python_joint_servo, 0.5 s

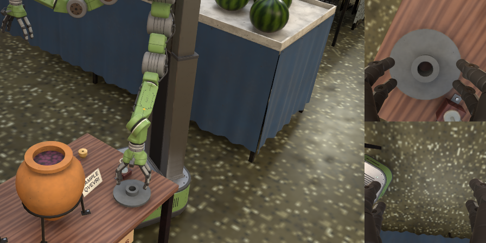R joints 32 19 29 64 128 142 150, 522 -451 328, 6 4 -100, 56 -83 0, 126, tips 18 -74 147, 18 74 147, -18 74 147, -18 -74 147. L joints 53 -13 33 54 20 -73 111, 317 509 73, 13 17 -98, 80 -60 0, 91, tips 18 54 147, 18 -53 147, -18 -53 147, -18 53 147. Torso joints 779. Base. Camera 936 1762 1344, -45 -69 -56, -87 49 10
right.servo_j([0.554, 0.335, 0.501, 1.111, 2.242, 2.480, 2.616])
right.gripper.move(0.126)
right.move_thumb(0.018, -0.074, 0.147)
right.move_index(0.018, 0.074, 0.147)
right.move_middle(-0.018, 0.074, 0.147)
right.move_ring(-0.018, -0.074, 0.147)
left.servo_j([0.922, -0.224, 0.574, 0.948, 0.356, -1.279, 1.931])
left.gripper.move(0.091)
left.move_thumb(0.018, 0.054, 0.147)
left.move_index(0.018, -0.053, 0.147)
left.move_middle(-0.018, -0.053, 0.147)
left.move_ring(-0.018, 0.053, 0.147)
torso.move(0.779)
base.move(0.000, 0.000, 0.000)

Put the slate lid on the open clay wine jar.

left.servo_j([0.929, -0.131, 0.472, 0.846, 0.326, -1.142, 1.873])
left.gripper.move(0.057)
left.move_thumb(0.018, 0.039, 0.147)
left.move_index(0.018, -0.032, 0.147)
left.move_middle(-0.018, -0.032, 0.147)
left.move_ring(-0.018, 0.032, 0.147)
